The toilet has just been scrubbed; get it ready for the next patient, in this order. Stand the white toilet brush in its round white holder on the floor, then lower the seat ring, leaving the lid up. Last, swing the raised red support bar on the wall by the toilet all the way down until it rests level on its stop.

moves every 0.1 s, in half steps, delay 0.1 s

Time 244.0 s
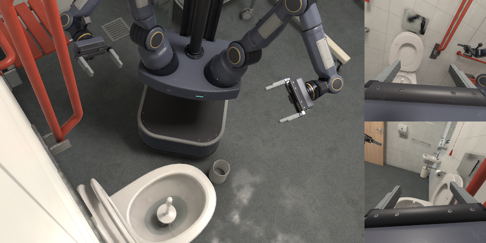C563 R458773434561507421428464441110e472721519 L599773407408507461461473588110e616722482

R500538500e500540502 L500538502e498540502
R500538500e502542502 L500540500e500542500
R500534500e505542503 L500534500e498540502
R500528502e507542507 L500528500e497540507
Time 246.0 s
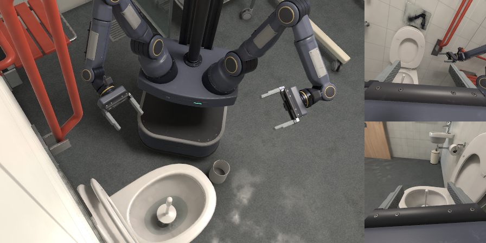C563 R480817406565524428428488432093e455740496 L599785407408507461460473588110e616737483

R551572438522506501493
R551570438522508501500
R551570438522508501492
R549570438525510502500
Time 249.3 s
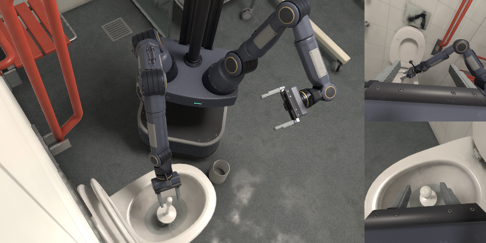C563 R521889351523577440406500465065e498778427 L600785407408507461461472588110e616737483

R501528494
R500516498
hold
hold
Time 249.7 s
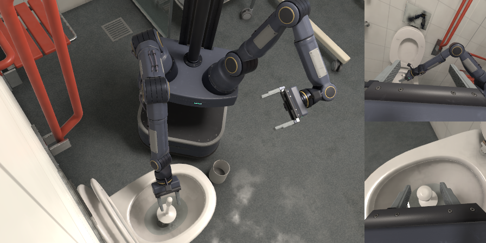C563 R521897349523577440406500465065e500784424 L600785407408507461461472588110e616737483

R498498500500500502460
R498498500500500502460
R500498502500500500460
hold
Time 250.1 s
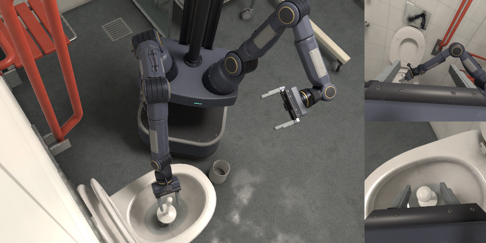C563 R521896349522577440406499465065e500784424 L600785407408507461461472588110e616737483

R500498502500500500460
R498498500500500500460
R498498500500500500468
hold
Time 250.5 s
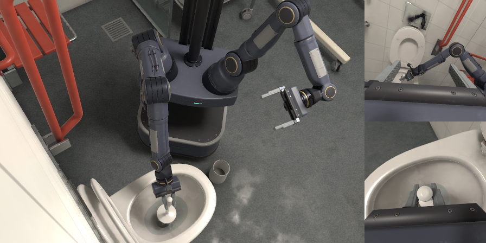C563 R521896349522577441406500465025e500784424 L600785407408507461461472588110e616737483

hold
hold
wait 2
R500474502
R500446502
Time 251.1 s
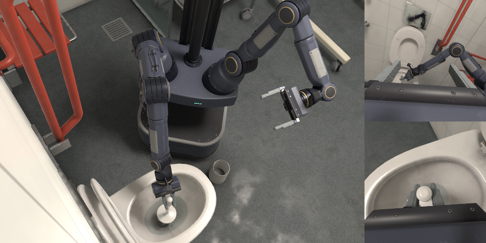C563 R521895349522578441406500465023e500783425 L600785407408507461461472588110e616737483

R500416500
R500402500
R500392500
R500392502
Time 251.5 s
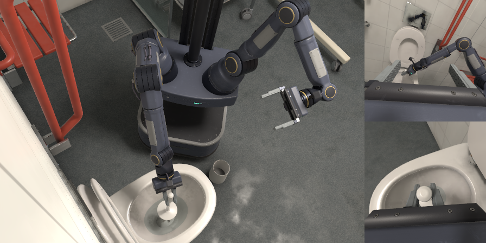C563 R521878349521578441406499465023e493773429 L599785407408507461461472588110e616737483

R498388500
R500392502e451458540
R505392503498498498500e463460540
R511392508
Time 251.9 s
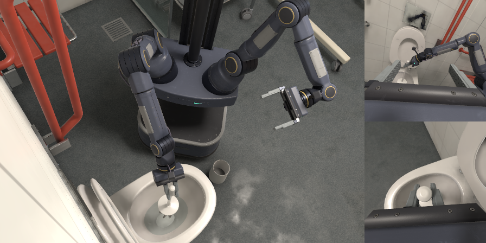C563 R521855349522578441406500465023e481762438 L599785407408507461461472588110e616737483

R523398519498496498500
R537404533498492498500
R551416547500488500500
R563428555500484500500
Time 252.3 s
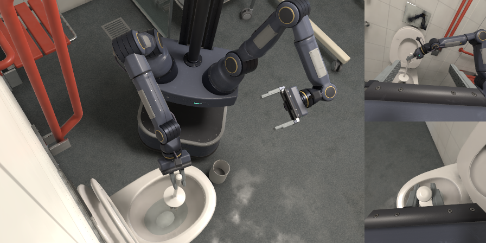C563 R528833355525577441408500461023e476754447 L599785407408507461461472588110e616737483

R570446562500482500500
R575456570500482498500
R577472571500480498500
R582482577500476500500e519484521
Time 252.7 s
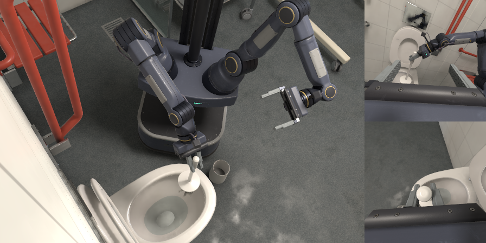C563 R543822368532577445414500449023e476748455 L599785407408507461461472588110e616737483

R580494575500476500500
R580502577500474500500
R580512579500472500500
R578522579500472500500
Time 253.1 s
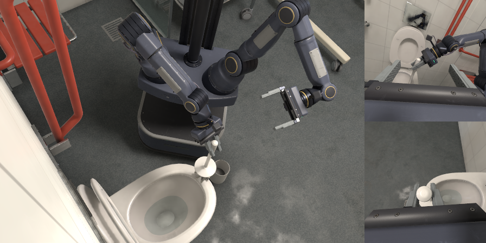C563 R561822385542577452425500434023e480745458 L599785407408507461461472588110e616737483

R574532576500472498500
R572542574500472500500
R569548571500472500500
R567558571500470500500
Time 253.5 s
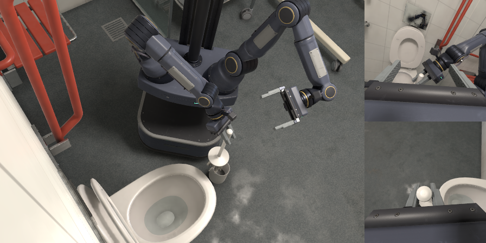C563 R579832402552577463442500418023e489747455 L600785407408507461461472588110e616737483

R558568566500472500500
R551574559500474500500
R546580552502476500500
R540588549502478500500
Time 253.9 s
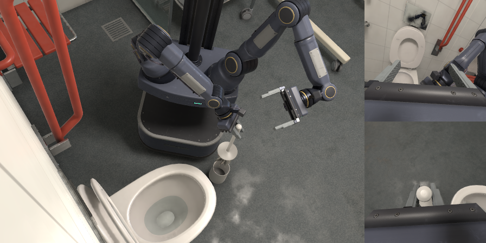C563 R590845414558577473458499409023e497750451 L600785407408507461461472588110e616737483

R532594542500482500500
R527598534500484502500
R518594526500488502500e591540501
R511586519500492500500e581540502
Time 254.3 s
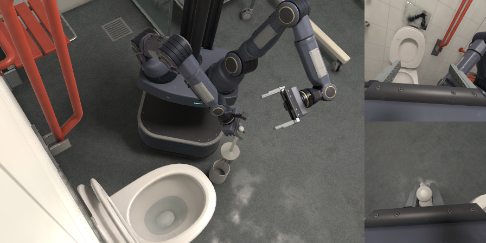C563 R598869422561577482471500404023e520759448 L600785407408507461461472588110e616737483

R506568513e563536503
R503548506498498502500
R500522502
hold
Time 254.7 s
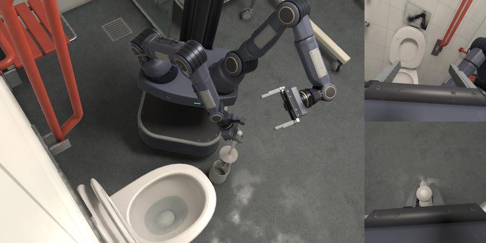C563 R599880424561577483474499404023e529765449 L600785407408507461461472588110e616737483

hold
hold
R498520502
R500546502
R500560502
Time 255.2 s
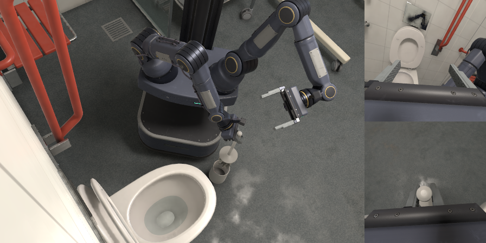C563 R599882424561577483474499404023e531766449 L599785407408507461461473588110e616737483

R500560502500500500500
R498562502
R498562502
R498574502
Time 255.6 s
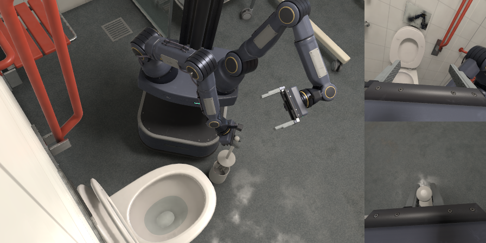C563 R599897424561577483474500403023e543780448 L600785407408507461461472588110e616737483

R498582502
R498586500
R498582500
R498568502
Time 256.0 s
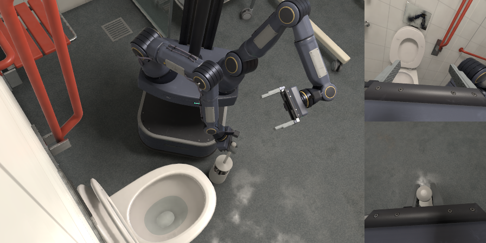C563 R599913424561577483474500403023e548792447 L600785407408507461461472588110e616737483

R498548500
R498530500
R498518502
R500514502
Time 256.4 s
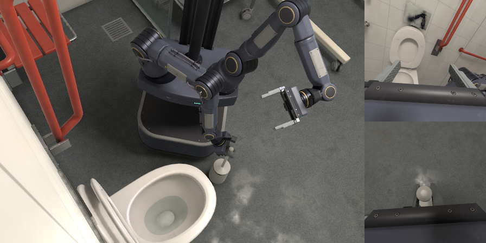C563 R599926424561577483474500403023e551804446 L600785407408507461461472588110e616737483

R498514502
R500508500
hold
hold
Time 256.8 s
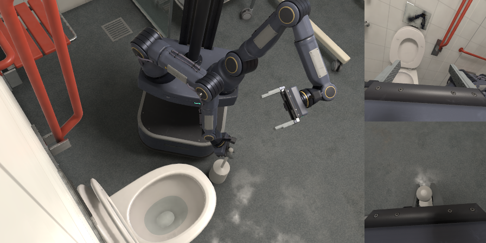C563 R599928424561577483474500403023e551806446 L599785407408507461461472588110e616737483

hold
R500498500
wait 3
R498498502500500500533
hold
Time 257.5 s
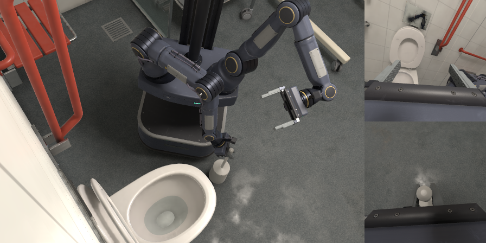C563 R599928424561577483474500403023e551806446 L600785407408507461461472588110e616737483

hold
R500498500
hold
hold
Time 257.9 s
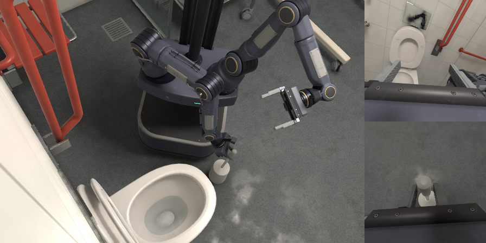C563 R599928424561577483474500403050e551806446 L600785407408507461461472588110e616737483

hold
hold
hold
hold
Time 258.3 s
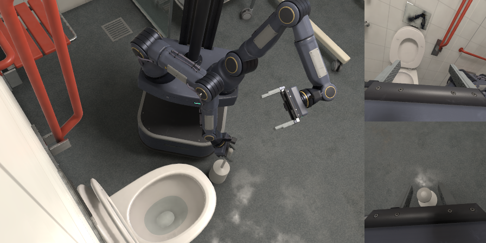C563 R599928424561577483474500403056e551806446 L600785407408507461461472588110e616737483

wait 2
R486478504
R473456508500500498500
R469430509
R471416510
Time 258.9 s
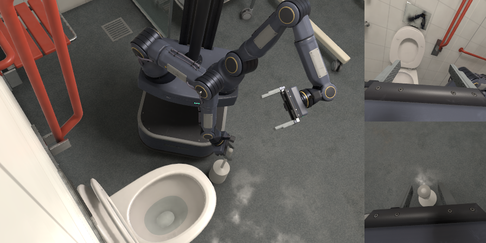C563 R597923425561577483474500404056e550801446 L600785407408507461461472588110e616737483

R479416507
R480422503500500502500
R470432490503506504500
R454436476505512505500
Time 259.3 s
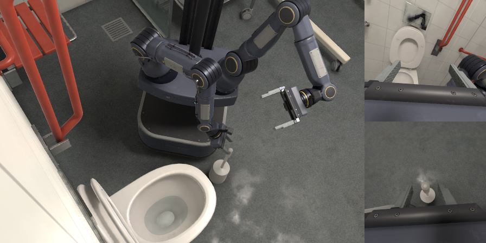C563 R591906426561577483474500404056e545784447 L600785407408507461461472588110e616737483

R438440465507518509500
R429442456509520509500
R422444449509522507500
R419446447507522505500
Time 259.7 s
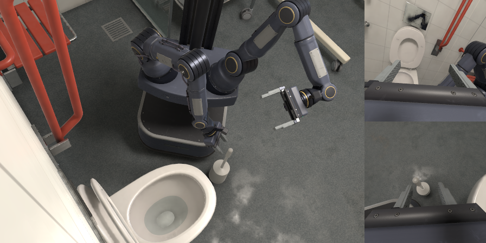C563 R579893419555581480462503408056e530770444 L600785407408507461461472588110e616737483

R419444447505524505500
R422446449503524506497
R421442447501524504500
R424442451500522502500
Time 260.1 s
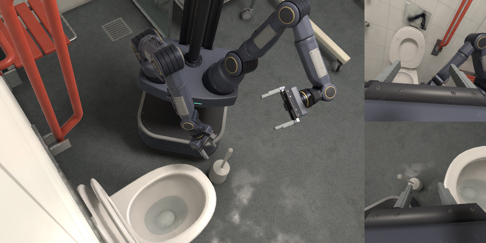C563 R562881407547584474446505416056e507761441 L600785407408507461461472588110e616737483

R422440449500524502500
R420440451498524502500
R422440453496522503500
R424438453494522503500
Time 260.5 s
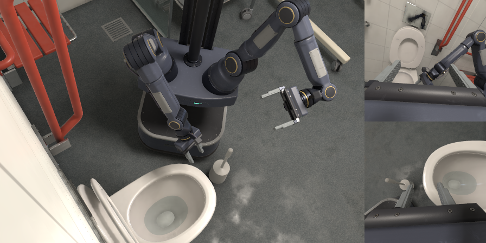C563 R545868396541585466432503427053e483756444 L599785407408507461461472588110e616737483

R422436451492522503500
R425436455492520503500e456478541
R425436455492520503500
R425436455490520503500
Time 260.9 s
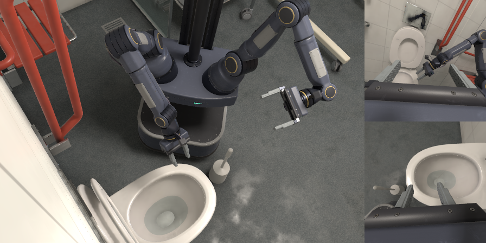C563 R526853384531584455420498440053e467751454 L599785407408507461461473588110e616737483

R421436455491518505500
R419432455491518505500
R423434459491516505500
R421434459491514507500
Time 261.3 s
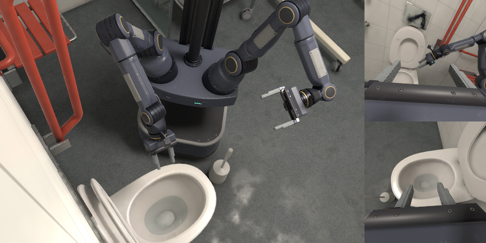C563 R511841375523582447413492451053e461749460 L599785407408507461461472588110e616737483

R421434459491512509500
R419434459492512511500
R417434462494512511500
R417436462494510511500
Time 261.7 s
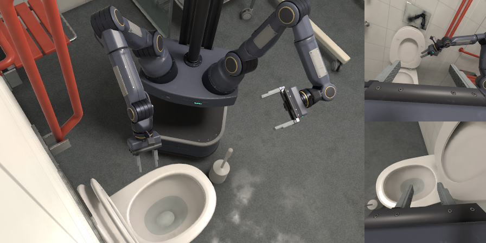C563 R494827366512579440410484460053e457747466 L599785407408507461461472588110e616737483

R417438462496508513500
R416438462498508514500
R414440462498506514500
R416442462500506514500
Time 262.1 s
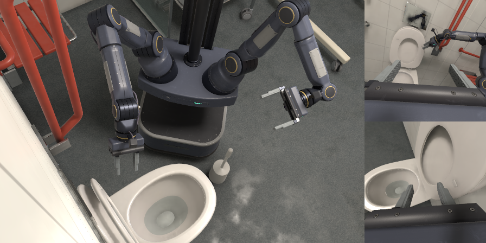C563 R473811357499578438409473467053e454748467 L599785407408507461461472588110e616737483

R418448466502504514500
R427454468502502514500
R442464476504502512500
R459474486503502508500
